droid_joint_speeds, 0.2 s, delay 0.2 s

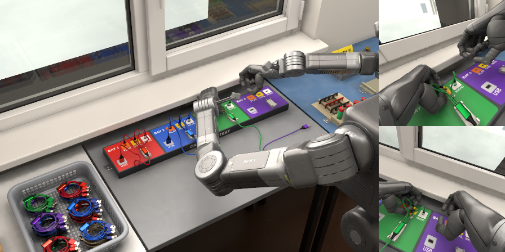R joints 73 24 -81 80 37 -46 77, 638 -7 85, 13 40 -91, 99 0 14, 6, tips 17 32 106, 18 62 108, 6 44 74, -10 41 66, -21 39 59. L joints 54 28 -56 68 71 -28 6, 657 88 37, 15 -49 -86, -91 27 -31, 0, tips 17 -37 105, 19 -54 107, 7 -44 69, -10 -40 61, -20 -39 55. Torso joints 243. Base. Camera -456 890 1160, 64 -39 -67, -52 -86 0

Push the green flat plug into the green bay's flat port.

[0.00, 0.00, 0.00, 0.00, 0.00, 0.00, 0.00, 0.95, 0.000, 0.000, 0.000, 0.000, 0.000, 0.000, 0.000, 0.000, 0.000, 0.000, 0.000, 0.000, 0.000, 0.000, 0.000, 0.03, 0.01, -0.05, 0.21, -0.81, -0.16, 0.80, 1.00, 0.002, -0.013, -0.005, 0.005, 0.016, -0.009, 0.000, -0.005, -0.004, 0.000, 0.000, 0.000, 0.000, 0.000, 0.000, 0.000, 0.000, 0.000, 0.00]
